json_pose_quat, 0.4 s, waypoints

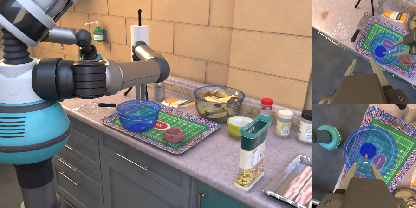R 494 -314 162, -1 1 -100, 91 -42 -1, 42. L 478 -138 252, 42 -17 -89, -19 -98 9, 42. Camera -777 -331 650, 93 -4 -37, -4 -100 0
{"right": {"position": [0.494, -0.314, 0.162], "rotation": [0.008, -0.841, -0.541, 0.002], "gripper": 0.042}, "left": {"position": [0.478, -0.138, 0.252], "rotation": [0.067, 0.970, -0.081, 0.220], "gripper": 0.042}}

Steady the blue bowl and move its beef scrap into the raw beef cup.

{"right": {"position": [0.497, -0.324, 0.163], "rotation": [0.012, -0.823, -0.568, 0.003]}, "left": {"position": [0.532, -0.193, 0.170], "rotation": [0.112, 0.913, -0.136, 0.368]}}
